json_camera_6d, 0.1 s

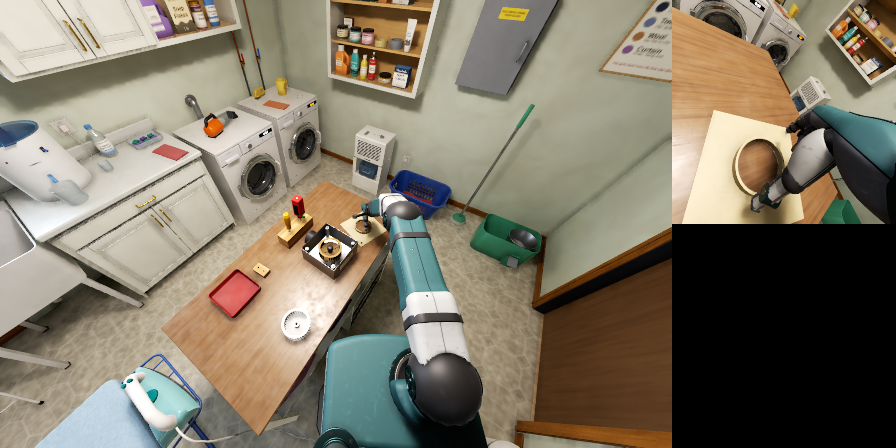R 148 -23 1162, 1 64 77, -3 -77 64, 72, tips 15 -12 123, 16 106 124, 6 44 79. Base. Camera 955, 0 -63 -78
{"arm": {"position": [0.148, -0.023, 1.162], "rotation": [-1.000, 0.027, -0.015, -0.030, -0.771, 0.636], "gripper": 0.072, "thumb": [0.015, -0.012, 0.123], "index": [0.016, 0.106, 0.124], "middle": [0.006, 0.044, 0.079]}, "base": [0.000, 0.000, 0.000]}

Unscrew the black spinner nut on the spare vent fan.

{"arm": {"position": [0.148, -0.023, 1.162], "rotation": [-1.000, 0.027, -0.016, -0.031, -0.771, 0.636], "gripper": 0.071, "thumb": [0.015, -0.012, 0.123], "index": [0.016, 0.106, 0.124], "middle": [0.006, 0.044, 0.074]}, "base": [0.000, 0.000, 0.000]}
